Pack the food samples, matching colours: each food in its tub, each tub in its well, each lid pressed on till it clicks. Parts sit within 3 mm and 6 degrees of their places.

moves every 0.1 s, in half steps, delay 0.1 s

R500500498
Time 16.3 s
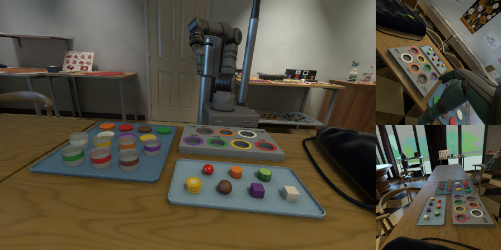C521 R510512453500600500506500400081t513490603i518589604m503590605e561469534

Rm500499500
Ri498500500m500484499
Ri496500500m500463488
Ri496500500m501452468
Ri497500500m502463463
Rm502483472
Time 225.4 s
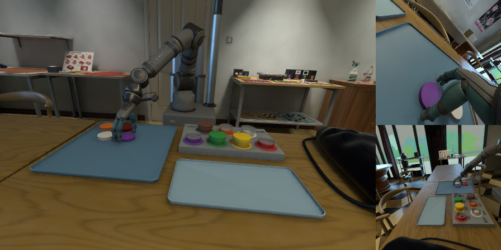C521 R444566398500600500458500409070t513498605i520581606m505580605e501476466

Rt500504500m500495500
Rt500503500i500498500m500495500
Rt500503500i500498500m500495500
Rt500503500m500495500
Rt500503500i500498500m500495500
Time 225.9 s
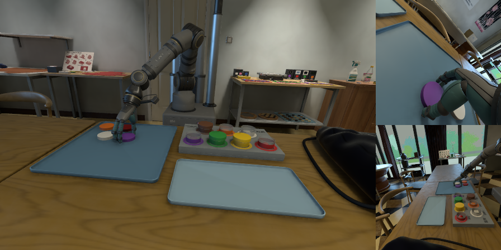C521 R444568398500600500457500410060t513503605i520577606m505574605e501476465

Rt500503500i500498500m500495500
Rt500498500m500500499
Ri500498500
Rm500501500
Ri500498500
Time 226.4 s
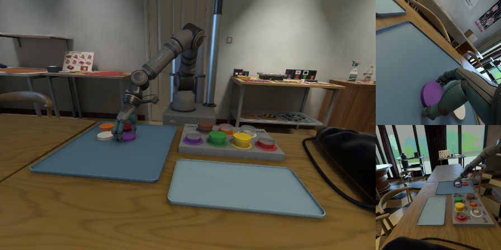C521 R444568398500600500457500410059t513502605i520575606m505572605e501476465

R498498500t500499500
R498490500i500497499
R500478500
R508452499500498500500t500499500i501497500
R521430498498494500500i501495500
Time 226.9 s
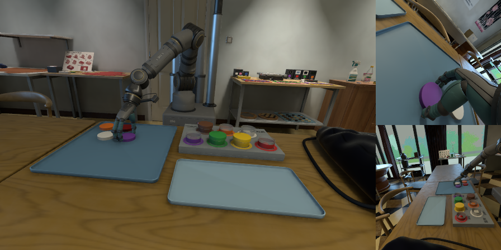C521 R444566398500600500458500409058t513502605i519572605m505573605e501476466

R550416493498488502500t500499500i500495500
R579414490496480501500t500499500i500495500
R606428485496474501500i500495500
R625446484496468499500t500499500i500495500
R637466482496466499500t500499500i500495500e512480559
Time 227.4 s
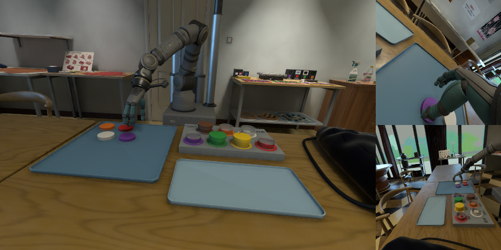C521 R456551396499600498468497405056t513500605i520565605m505573605e506471476

R643482483496464499500t500499500i500495500
R646492482494462499500t500499500i500495500
R644496481494462499500t500499500i500495500
R640500480494464499500i500495500
R631500483494466501500t500499500i500495500
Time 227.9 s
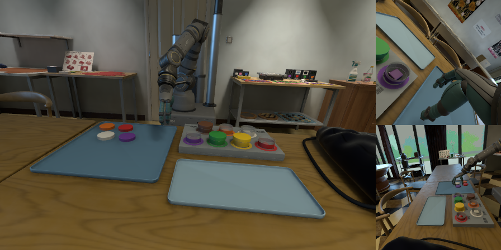C521 R484548391500600494492494401054t512499605i520557605m505573605e508468486

R614504486496470499500i500495500
R592510488496476499500i500495500
R560516493498484500500t500499500i500495500
R534516494i500495500
R517512497i500495500
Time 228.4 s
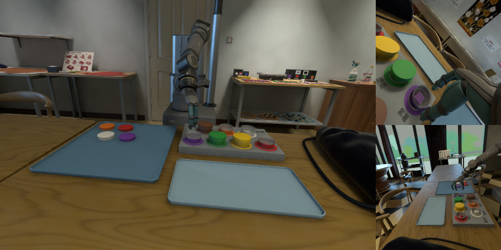C521 R503549388501600492509492401052t512497605i520550605m505573605e511469486

Ri500495500
Rt501499500i500494500
Rt501502500i499499499m500498500
Rt501507501i499498499m500496500
R498500500t500504500i500498500m500495500
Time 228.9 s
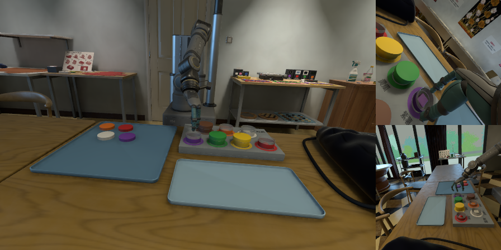C521 R505550388501600492510492401048t513498605i520543605m505572605e511469486

Rt500503500m500495500
Rt500501499m500495500
Rt500502500m500495500
Rt500503500m500495500
Rt500505500m500495500
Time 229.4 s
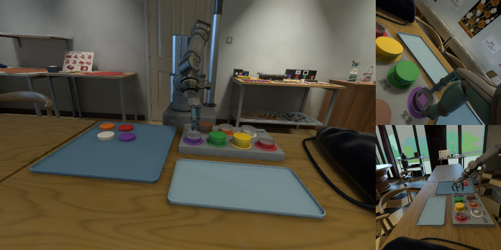C521 R505550388501600492510492401038t513503605i520542605m505565605e511469486

Rm500495500
Rt500505500m500495500
Rt500506500m500495500
R496498499t500507500i501512501m500505500
R489490502500502500500t499500500i502526501m500512500
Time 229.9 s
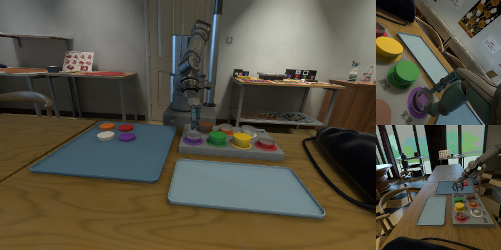C521 R505550388501600492510492401027t513510605i520542606m505557605e511469486

R477486504500504500500t500492500i501529501m500518500
R452486508502512498500t500485500i500528499m500519500e484492509
R423490510502520498500t500485500i498522499m500516500
R396494514504526499500
R379498517504530499500
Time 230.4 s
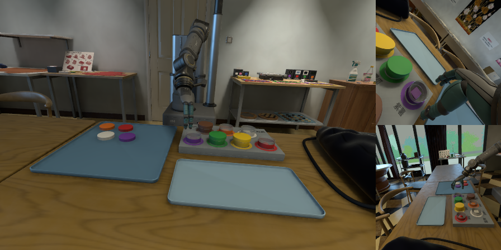C521 R497548390501600492503492400072t513497605i521581606m505582606e509468487

R369500519506534499500
R364500520506534499500
R362502520506536501500
R364506520506534501500e492510466
R364514520506534501500e487512457
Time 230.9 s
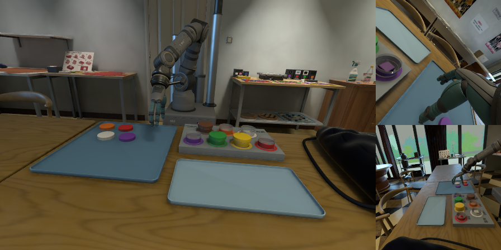C521 R472549394500600496481496402077t513494605i520585606m505584606e508468484

R369524519506534499500
R379540517504532499500
R398554514504526501500
R425564511504518501500
R452562508502512500500
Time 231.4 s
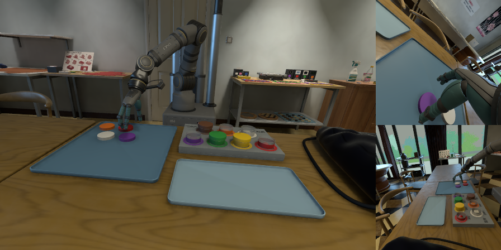C521 R448555398500600499461499408077t513495605i520584606m505584606e504472474

R475548506
R487532502
R496518501
hold
hold
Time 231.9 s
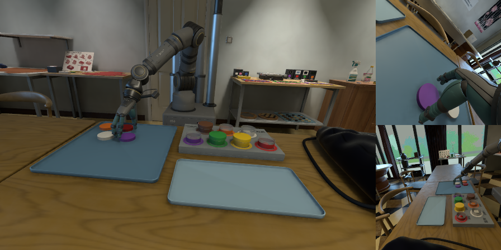C521 R444563399500600500458500409077t513495605i520584606m505584606e501474469

hold
hold
R498512498t500503500i500499500m500497500
R499522496t500504500i500498500m500496500
R497528495m500496500
R499524496t500503500i500498500m500496500
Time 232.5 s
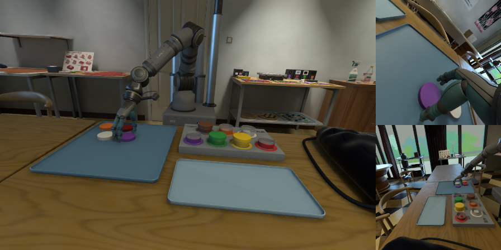C521 R444565398500600500458500409072t513498605i520583606m505581606e501475468

R498516498t500503500i500497500m500495500
Rt500503500
Rt500503500m500495500
Rt500503500i500498500m500495500
Rt500503500m500495500
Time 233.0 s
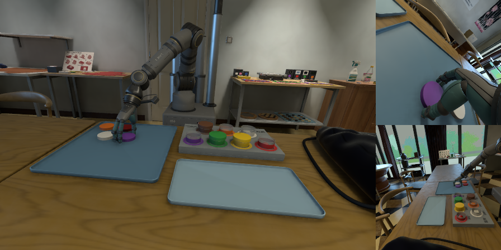C521 R444568398500600500458500409063t513502605i520579606m505576605e500476466

Rm500495500
Rt500503500i500498500m500495500
Rt500498500m500499500
hold
Ri500498500m500501500
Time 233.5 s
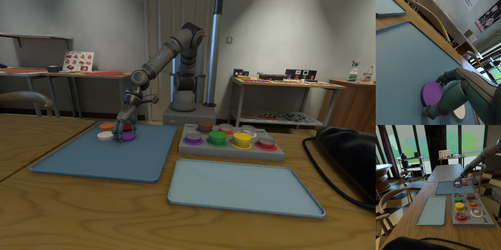C521 R444568398500600500458500409059t513503605i520577606m505572605e500476466

Rt500498500
R500498500
R500490500i500498500
R502478500t500498500
R509454497500498500500
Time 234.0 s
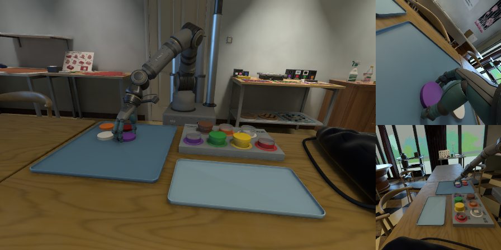C521 R444567398500600500457500409060t513500605i520574606m505572605e500476466

R521432496500494500500i500498500
R548416492498488500500t500499500
R577412490498480502500t500499500
R606426487496474501500t500498500i500498500
R625446484496468501500
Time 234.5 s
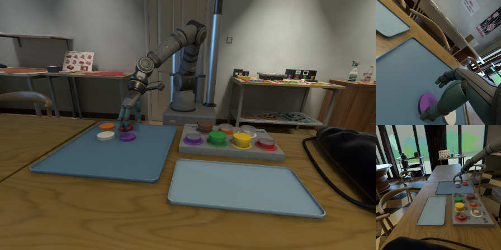C521 R452553397499600499464498407062t513498605i520572606m505572605e504472474

R637468482494466499500e507480560
R642482481494464499500t500499500i500498500e503484549
R644492479494462499500e501488539
R646498482494462499500t500499500i500497500e503494527
R640498480494464499500e507498518
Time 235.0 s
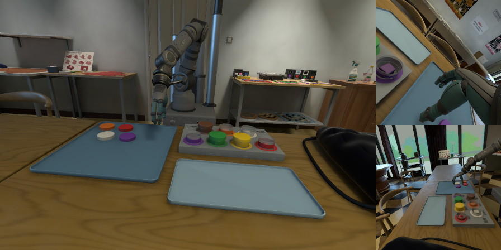C521 R478548392500600495487495401062t512496605i520570606m505572605e507468485

R633500483496466499500t500499500i500497500e508500510
R613504484496472499500i500495500
R592510488496476499500
R560514493498484500500t500499500i500493500
R533516496498490500500i500493500
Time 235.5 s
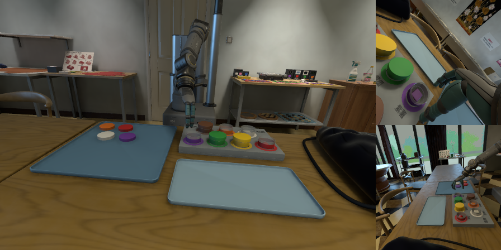C521 R502549389501600492507492401061t512495605i520564606m505572605e509468487

R514512499i500493499
R504508499t500499500i500492499
Ri500493500
hold
Ri500495500
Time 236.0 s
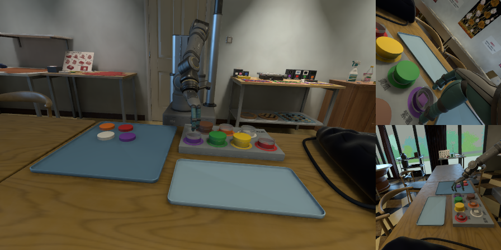C521 R505551388501600491510491401057t512493604i520553606m505572605e509468486

Ri500493500
hold
Ri500494500
Rt500502501i500498499m500499500
Rt500507501i500497498m500496499
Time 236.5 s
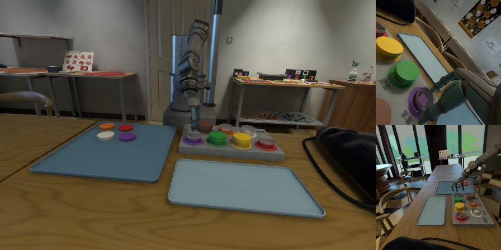C521 R505551388501600491510491401053t512493604i520545606m505572605e509468486

Rt500504500i500497500m500496500
Rt500503499m500495500
Rt500502499m500495500
Rt500503500m500495500
Rt500505500m500495500
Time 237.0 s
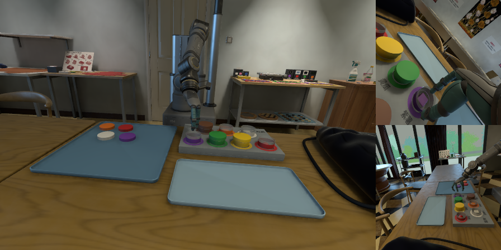C521 R505551388501600491510491401042t513500604i520542606m505566605e509468486

Rt500506500m500495500
Rm500495500
Rt500506500m500495500
Rt500507500m500495500
Rt500507500m500495500
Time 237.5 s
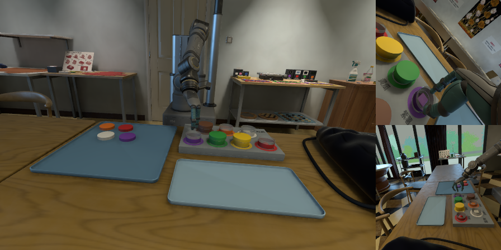C521 R505551388501600491510491401031t513507604i520542605m505559605e509468486

Rt500508500m500495500
Rt500508500i501506501m500503500
R494492501500502500500t500501500i502523500m500511500
R484486501500504500500t500493500i501525500m500516500
R460484505502510500500t500486500i500523500m500518500
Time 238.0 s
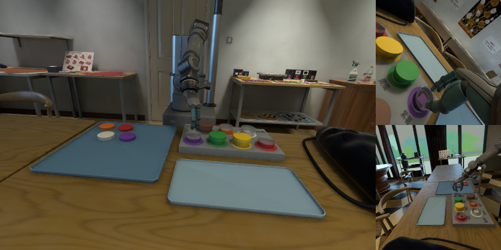C521 R504550388501600491510491401029t513515605i521553606m505561605e509468486

R433488510502516500500t500482500i499524499m500518500
R404494513504524499500t500485500i499519499m500515500
R385496518504530499500
R373498518506532499500
R367500519506534499500e490502486
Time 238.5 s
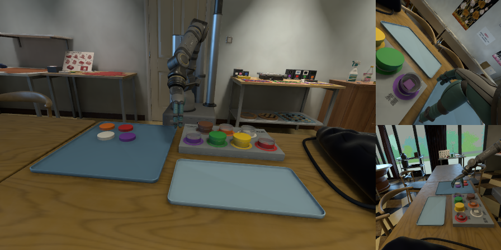C521 R489548391501600493496493400076t513495605i520583605m505584606e508468487

R364502520506534499500e492504478
R364504520506536499500e493506470
R366510521506534501500e493510460
R367520519506534501500e491516450
R377536518506532501500
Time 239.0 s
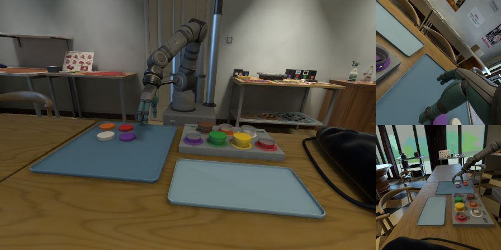C521 R463549395500600497474497404077t513495605i520584605m505584605e506468483

R391552517504528501500
R419562512504522501500
R444564508
R469552505502508500500
R483538503
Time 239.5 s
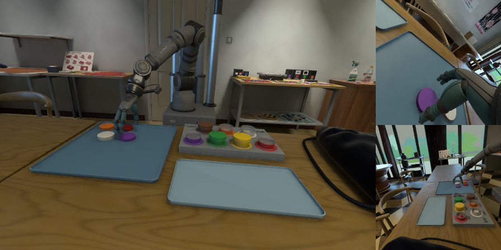C521 R446559398500600500459500409077t513495605i520584605m505584605e502473472

R494522501
hold
R500504500
hold
hold
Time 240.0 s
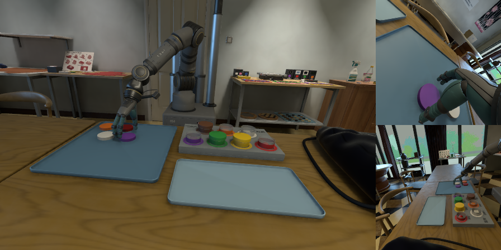C521 R444563399500600500458500409077t513495605i520584605m505584605e501474469

hold
R496512497t500504500i500494500m500496500
R496522497
R494528497t500504500i500494500m500496500
R496524497t500503500i500494500m500495500
R498516500t500503500i500494500m500495500
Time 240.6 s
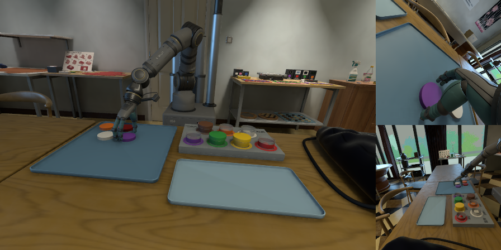C521 R444566398500600500458500409067t513499605i520577605m505580605e500475468

Rt500503500i500494500m500495500
Rt500503500i500494500m500495500
Rt500503500i500494500m500495500
Rt500503500i500495500m500495500
Rt500498500i500501500m500495500
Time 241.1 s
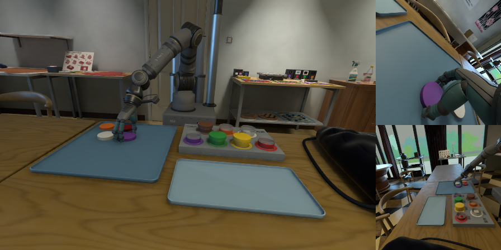C521 R444568398500600500458500409057t513502605i520570605m505573605e499475467

Ri500501500m500495500
Rm500495500
Rt500499500m500495500
Rt500499500m500498500
Rt500504500i500498500
Rt500509501i500496500m500498499
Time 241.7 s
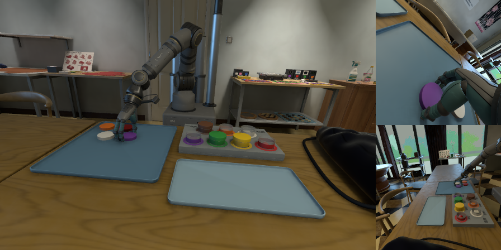C521 R444568398500600500458500409057t513499605i520570605m505568605e499475467

R500490500t500510501i500495500
R500478498m500496499
R509452497500498500500t500507500m500495499
R519430495498494500500i499496500
R548416492498488500500
R577414490496480499500
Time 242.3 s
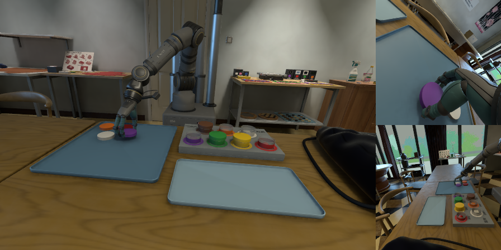C521 R445562398500600500459500409054t513502605i520568605m505568605e501474470

R606428487496474499500
R625446484496468499500
R635468482496466499500e508480558
R642482479494464501500
R644492479494462501500
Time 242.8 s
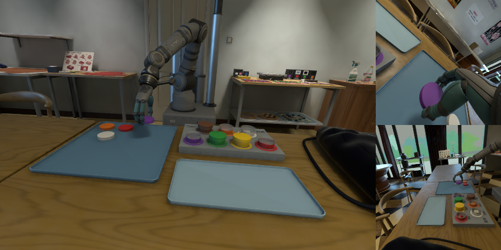C521 R465549395500600497475497403054t513501605i520568605m505567605e506469482

R644496479494462501500
R640498480494464499500
R631500481494466499500
R615504484496472499500
R592510488496476499500
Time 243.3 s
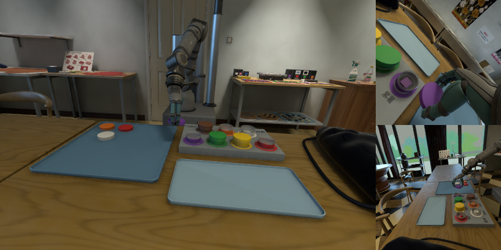C521 R492548390500600493499493400054t513501605i520568605m505567605e507468487

R560514493498484500500
R533516496
R514512499
hold
hold
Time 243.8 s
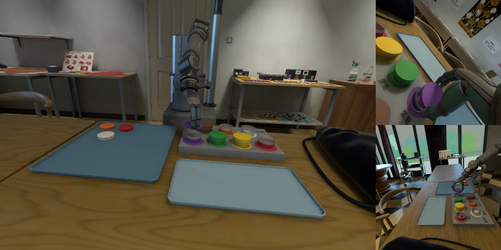C521 R504550388501600492510491401054t513501605i520568605m505567605e509468486

hold
hold
R499514494498500498500
R498526489499498496500
R497526491
R497518493
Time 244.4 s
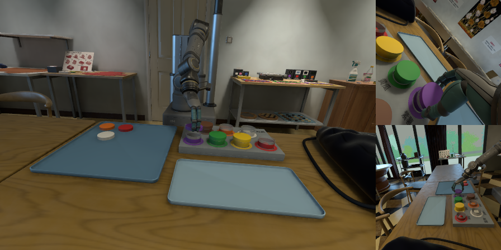C521 R505552388502600491510491401054t513501605i520568605m505567605e509469485

R498510498500500498500
R500510498
R501508496
R499508492
R499508492506500501500
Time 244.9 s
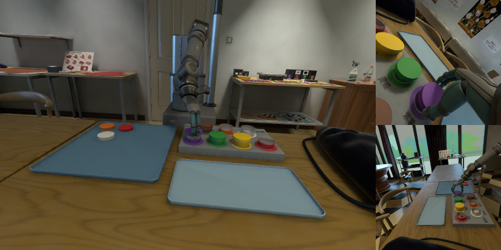C521 R505555387503600491510491401054t513501605i520568605m505567605e509469482

R499508494512500502500
R499508496514500502500
R498508500514500502500
hold
R498504502506500501500
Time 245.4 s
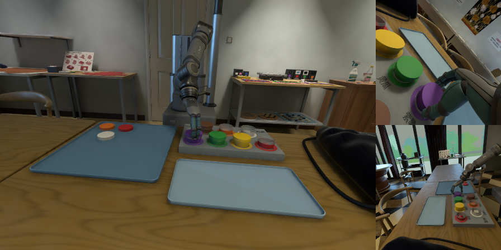C521 R505557386502600497510497401054t513501605i520568605m505567605e513472479

hold
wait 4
R500500500
hold
R500502500
hold
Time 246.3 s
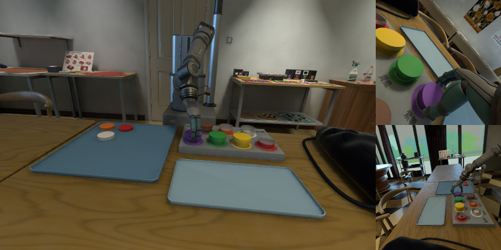C521 R505557386502600500510500401054t513501605i520568605m505567605e514472479

hold
R500500500
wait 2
R500500500500502498500t500504500i500499500m500498500
Rt501500500i500500501m500499500
R500500500500504500500t500499500i500501500m500501500e496498501
R498498500500504500500t500498500i500502500m500502500
R496488499500504500500t500498500i500502499m500503500
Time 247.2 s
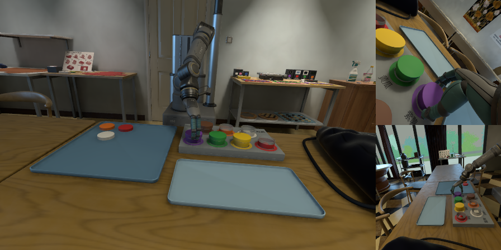C521 R505557387502600500509500400056t512500604i520569606m505568605e514472479

R489476502500506500500t500497500i500503500m500503500
R469462513500510500500t500492499i500513500m500512500
R444458527500516500500i500513500m500513500
R413466541500524500500t500496500m500511500
R389478551500532500500t500501501
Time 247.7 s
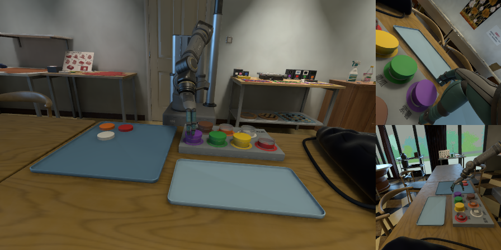C521 R500552389502600500503500400077t512492604i520582606m505581605e513470482

R374490559502536500500t500503501i500502500
R367496561502538502500i500501500e487490528
R365500561502538502500
R365500563502538502500
R365500563502538502500
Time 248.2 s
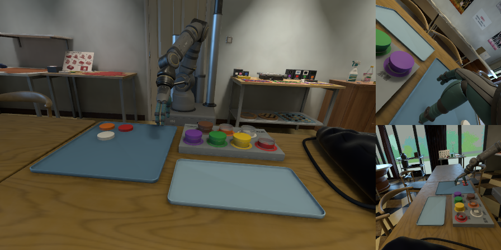C521 R476550401502600499479500402077t512494605i520584605m505584605e508467489

R367502563502538502500e485496503
R367508563502538502500
R369516562502536502500
R376530557500534502500
R387542551500532502500e444498482
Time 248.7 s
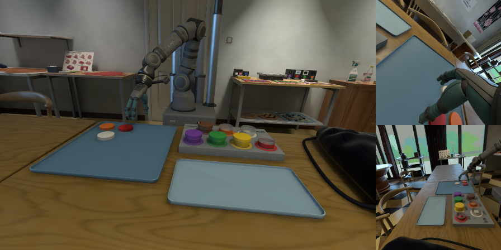C521 R450551413501600500455500411077t512494605i520584605m505584605e504466490

R414554539500524500500
R440558528502518500500
R465550516
R480536509
R491522504
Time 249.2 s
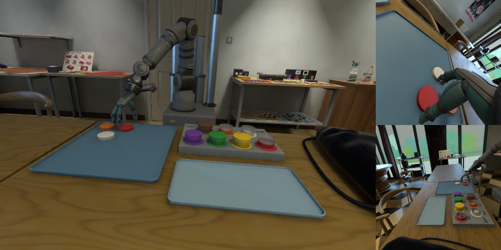C521 R436561420500600500443500418077t512494605i520584605m505584605e494466486

hold
hold
hold
hold
hold
R499512496t500504500i500495500m500495500
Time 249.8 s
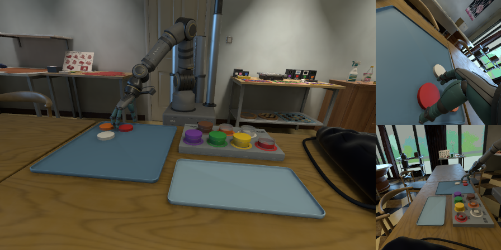C521 R436563421500600500443500418077t512494605i520584605m505584605e493467484

R499522494
R499528496t500504500m500495500
R498524498t500503500i500496500m500495500
Rt500503500i500496500m500495500
R500508500t500504500i500496500m500495500
